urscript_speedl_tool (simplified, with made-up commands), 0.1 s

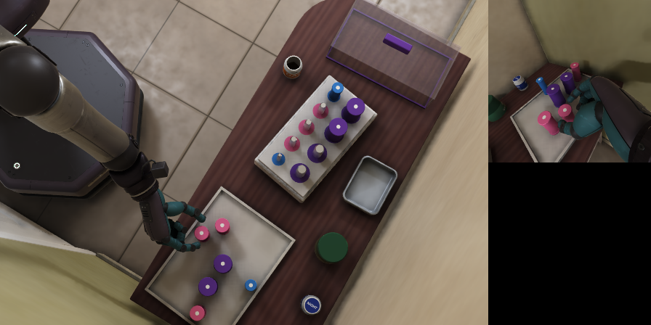R -90 1388 103, 75 65 -14, -19 0 -98, 24, tips 15 20 124, 15 74 125, 6 43 74, -10 41 66, -21 39 60. Base. Camera 1463, 0 98 17, 100 0 0

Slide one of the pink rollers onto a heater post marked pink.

speedl(in_tool([-0.004, 0.002, 0.018, 0.00, 0.00, 0.00]), a=5)
rq_move(209)
set_thumb([0.000, 0.000, 0.000])
set_index([0.000, 0.000, 0.000])
set_middle([0.000, 0.000, 0.000])
set_ring([0.000, 0.000, 0.000])
set_little([0.000, 0.000, 0.000])
set_base([0.000, 0.000, 0.00])
